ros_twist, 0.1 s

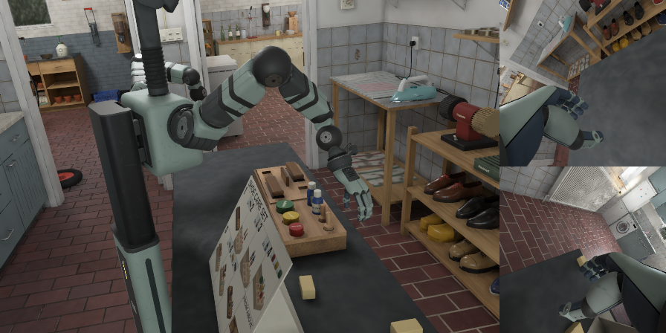R 340 -541 191, 0 1 -100, -8 -100 -1, 60, tips 13 3 105, 18 75 105, 3 75 105, -10 76 103. L 423 320 203, 0 0 -100, -97 -26 0, 41, tips 13 -13 105, 17 -66 105, 3 -66 106, -10 -66 102. Base. Camera -365 -1191 728, 48 79 -39, 84 -54 -8

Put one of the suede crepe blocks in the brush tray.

right_twist: {linear: {x: -0.062, y: -0.193, z: -0.027}, angular: {x: -0.02, y: -0.01, z: -0.38}}
right_gripper: {position: 0.060}
right_thumb: {thumb_x: 0.000, thumb_y: 0.000, thumb_z: 0.000}
right_index: {index_x: 0.000, index_y: 0.000, index_z: 0.000}
right_middle: {middle_x: 0.000, middle_y: 0.000, middle_z: 0.000}
right_ring: {ring_x: 0.000, ring_y: 0.000, ring_z: 0.000}
left_twist: {linear: {x: 0.001, y: -0.003, z: 0.001}, angular: {x: 0.00, y: 0.00, z: 0.00}}
left_gripper: {position: 0.041}
left_thumb: {thumb_x: 0.000, thumb_y: 0.000, thumb_z: 0.000}
left_index: {index_x: 0.000, index_y: 0.000, index_z: 0.000}
left_middle: {middle_x: 0.000, middle_y: 0.000, middle_z: 0.000}
left_ring: {ring_x: 0.000, ring_y: 0.000, ring_z: 0.000}
cmd_vel: {linear: {x: 0.000, y: 0.000}, angular: {z: 0.00}}
